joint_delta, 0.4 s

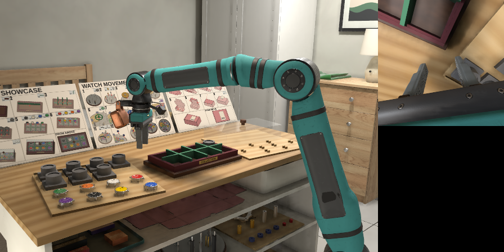R joints 1 14 86 0 80 -13, 798 -9 82, 0 0 -100, -22 98 0, 53. Base. Camera 47 1175 485, 42 -88 -23, -90 -43 1

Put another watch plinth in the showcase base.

R450558428503514568500 B500500500
